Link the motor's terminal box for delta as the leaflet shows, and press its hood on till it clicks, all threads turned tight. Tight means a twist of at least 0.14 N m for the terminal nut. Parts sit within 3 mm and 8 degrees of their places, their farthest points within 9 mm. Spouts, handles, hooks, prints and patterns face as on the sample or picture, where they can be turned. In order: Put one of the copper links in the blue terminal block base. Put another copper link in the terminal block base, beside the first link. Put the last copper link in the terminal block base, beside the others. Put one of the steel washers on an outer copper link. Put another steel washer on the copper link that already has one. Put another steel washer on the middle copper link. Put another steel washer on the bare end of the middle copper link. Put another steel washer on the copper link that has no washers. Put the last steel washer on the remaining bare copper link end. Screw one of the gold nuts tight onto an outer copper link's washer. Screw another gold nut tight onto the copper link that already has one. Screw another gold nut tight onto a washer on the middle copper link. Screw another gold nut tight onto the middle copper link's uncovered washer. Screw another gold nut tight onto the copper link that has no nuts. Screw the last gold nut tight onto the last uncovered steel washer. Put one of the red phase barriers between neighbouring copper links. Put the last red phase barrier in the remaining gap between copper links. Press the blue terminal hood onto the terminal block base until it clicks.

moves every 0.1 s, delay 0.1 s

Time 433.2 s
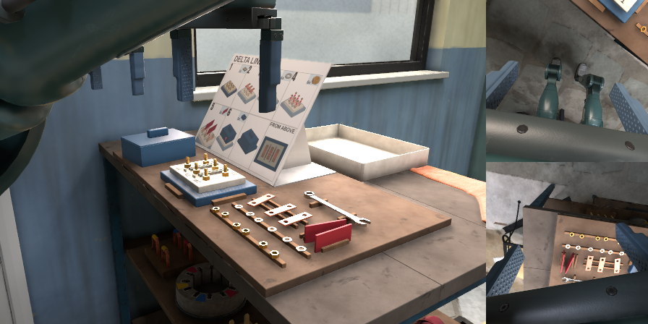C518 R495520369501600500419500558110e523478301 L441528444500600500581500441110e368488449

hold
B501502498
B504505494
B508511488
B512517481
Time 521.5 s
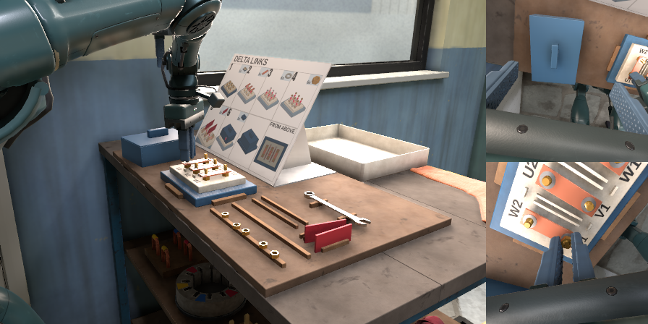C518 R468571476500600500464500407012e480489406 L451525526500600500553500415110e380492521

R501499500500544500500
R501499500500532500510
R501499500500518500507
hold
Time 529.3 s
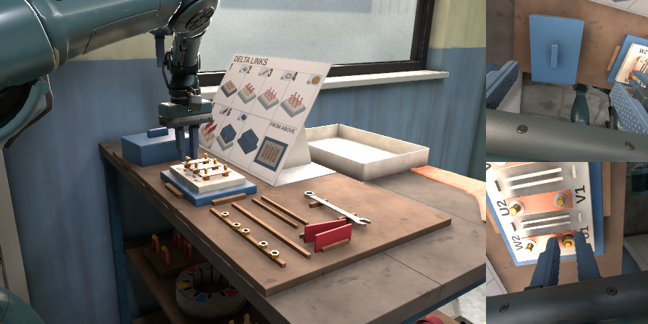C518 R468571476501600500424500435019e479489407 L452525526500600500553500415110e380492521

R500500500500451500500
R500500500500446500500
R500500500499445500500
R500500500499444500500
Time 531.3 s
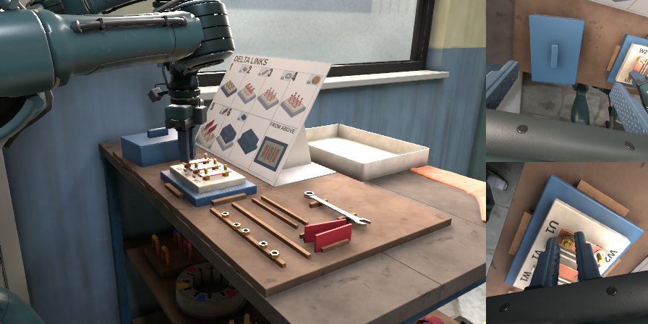C518 R468571476500600500507500600019e486503404 L452525526500600500553500415110e380492521

R499500500499445500500
R499500500499444500500
R500500500500446500500
R501500500500456500500
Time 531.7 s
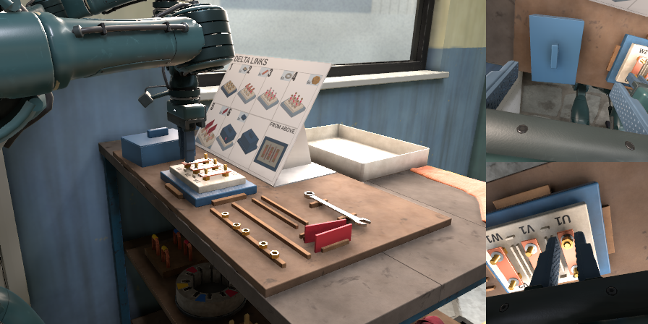C518 R468571476500600500434500575019e486504404 L452525526500600500553500415110e380492521

R500500500500467500500
R499500500500482500500
R500500500
hold
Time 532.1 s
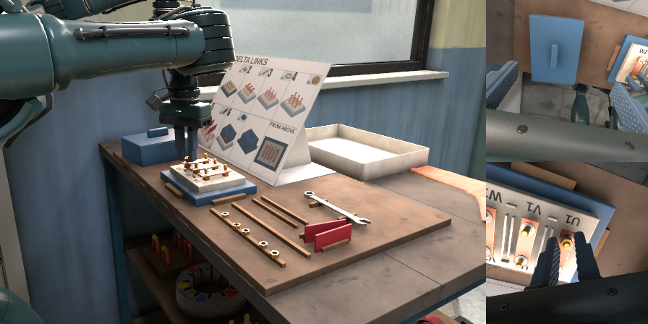C518 R468571476500600500410500543019e486505404 L452525526500600500553500415110e380492521

R500500500500501500489
hold
R500500500
hold
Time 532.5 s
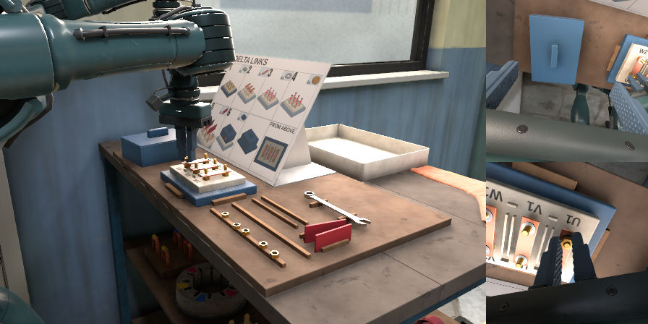C518 R468571476500600500410500543012e486505404 L452525526500600500553500415110e380492521

hold
hold
R500500500500511500500
R500500500500524500500
R500500500500539500500
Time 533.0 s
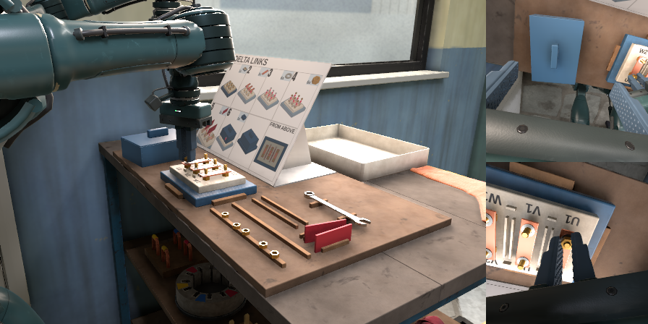C518 R468571476500600500418500557012e486505404 L452525526500600500553500415110e380492521

R500500500500549500500e499494500
R500500500500553500500
R500500500500555500500
R500500500500556500500
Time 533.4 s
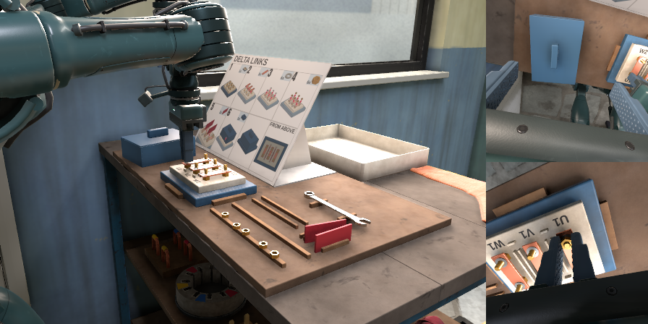C518 R468571476500600500479500598012e485503404 L452525526500600500553500415110e380492521

R501500500500555500500
R501500500501555500500
R501500500501555499500
R501500500500555499500
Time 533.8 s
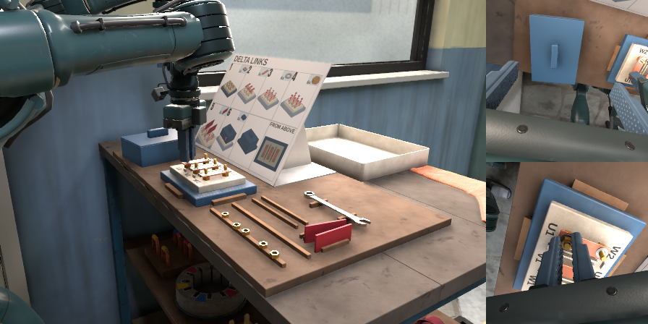C518 R468571476500600500555500584012e485502404 L452525526500600500553500415110e380492521

R501500499500556499500
R501500499500556500500e498491501
R500500499500556500500
R500500499500555500500
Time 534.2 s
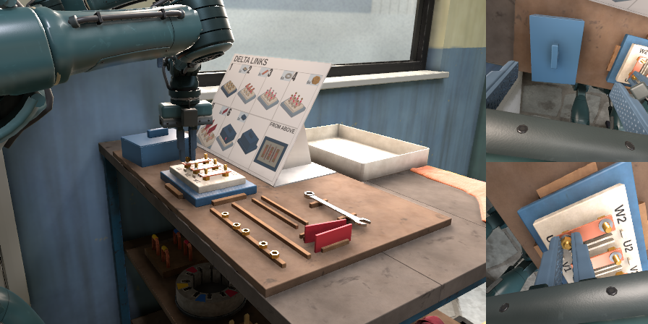C518 R468571476500600500596500527012e485500404 L452525526500600500553500415110e380492521

R500500499500555500500
R500500499500555500500
R500500499500555500500
R500500499500556500500
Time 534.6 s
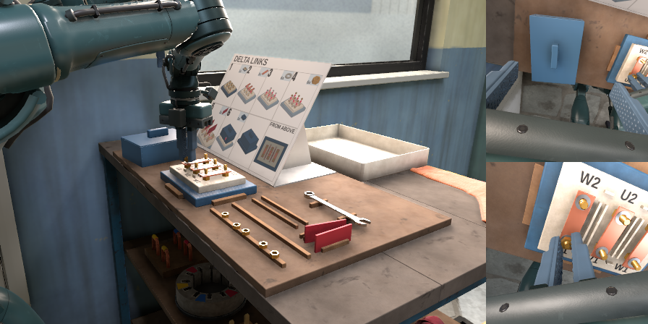C518 R468571476500600501587500450012e484497405 L452525526500600500553500415110e380492521

R500500499500556500500
R500500500500555500500
R500500500500554500500
R500500500500555500500
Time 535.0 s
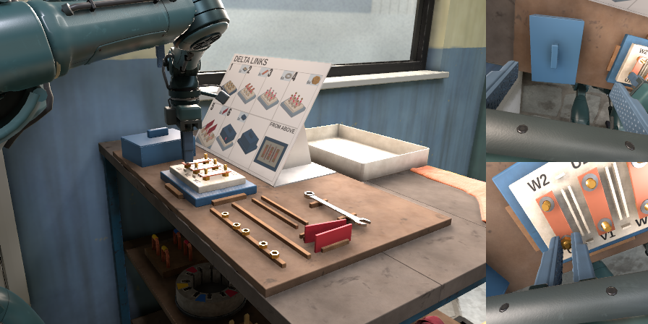C518 R468571476500600500515500401012e482494406 L452525526500600500553500415110e380492521

R500500500500556500500
R500500500500556500500
R500500500501554500500
R500500500501544500500
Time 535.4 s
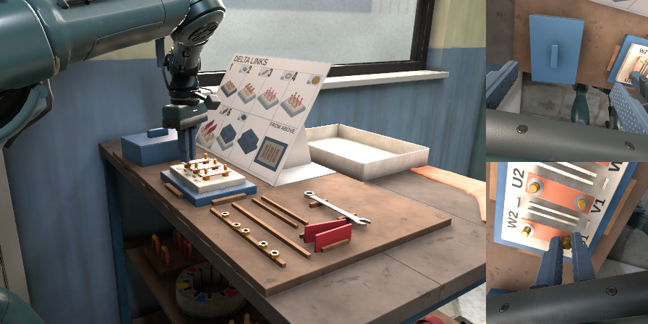C518 R468571476500600500439500421012e481491406 L452525526500600500553500415110e380492521

R501499500500532500510
R501499500500518499507
hold
R499500500
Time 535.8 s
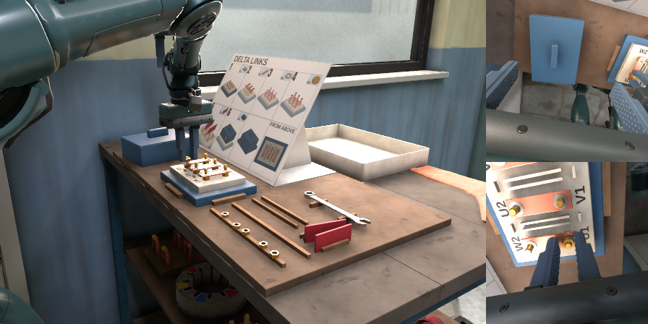C518 R468571476501600500418501443019e480490406 L452525526500600500553500415110e380492521

R500500500500498500500
R500500500500488500500
R500500500500476500500
R500501500500462500500
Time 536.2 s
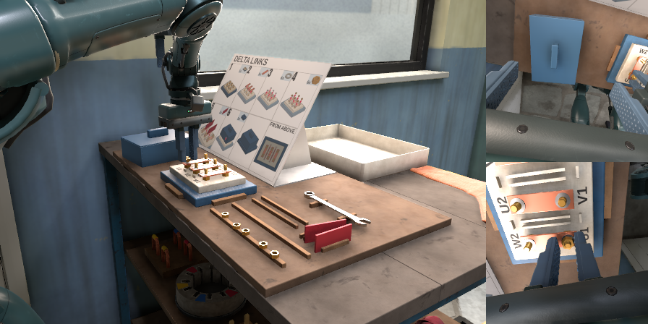C518 R468571476501600500429501430019e480490406 L452525526500600500553500415110e380492521

R500501500499451500500
R499500500499447500500
R500500500500445500500
R500500500500444500500e503505499
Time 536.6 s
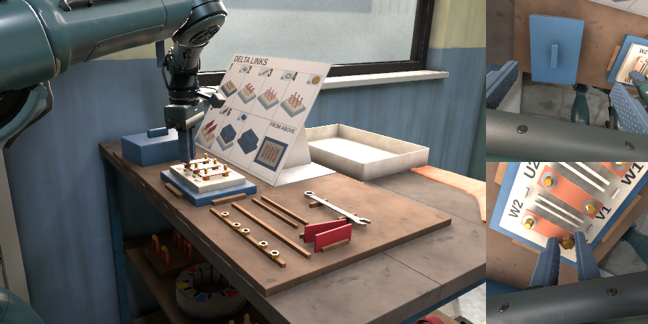C518 R468571476500600500495500400019e482494405 L452525526500600500553500415110e380492521

R500500500500444500500
R500500500500444500500
R500501500499445500500
R499500500499444500500
